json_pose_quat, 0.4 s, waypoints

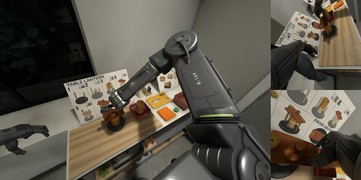R 485 -134 135, -2 -1 -100, 93 -37 -2, 19, tips 13 18 105, 12 60 105, 6 38 53, -9 36 47, -19 36 43. L 440 235 206, 0 -1 -100, -52 85 0, 60, tips 13 -3 105, 20 -76 105, 5 -76 105, -9 -34 55, -18 -33 50. Base. Camera 128 -39 591, 67 -37 -64, -49 -87 0
{"right": {"position": [0.485, -0.134, 0.135], "rotation": [0.003, -0.826, -0.563, 0.010], "gripper": 0.019, "thumb": [0.013, 0.018, 0.105], "index": [0.012, 0.060, 0.105], "middle": [0.006, 0.038, 0.053], "ring": [-0.009, 0.036, 0.047], "little": [-0.019, 0.036, 0.043]}, "left": {"position": [0.440, 0.235, 0.206], "rotation": [0.003, 0.272, -0.962, 0.003], "gripper": 0.060, "thumb": [0.013, -0.003, 0.105], "index": [0.020, -0.076, 0.105], "middle": [0.005, -0.076, 0.105], "ring": [-0.009, -0.034, 0.055], "little": [-0.018, -0.033, 0.050]}, "base": [0.000, 0.000, 0.000]}

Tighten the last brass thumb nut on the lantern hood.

{"right": {"position": [0.486, -0.137, 0.136], "rotation": [0.000, -0.475, -0.880, 0.003], "thumb": [0.013, 0.017, 0.104], "index": [0.012, 0.061, 0.105], "middle": [0.006, 0.037, 0.061], "ring": [-0.009, 0.035, 0.052], "little": [-0.018, 0.033, 0.048]}, "left": {"position": [0.440, 0.234, 0.206], "rotation": [0.003, 0.272, -0.962, 0.001], "gripper": 0.061, "ring": [-0.009, -0.034, 0.054]}}
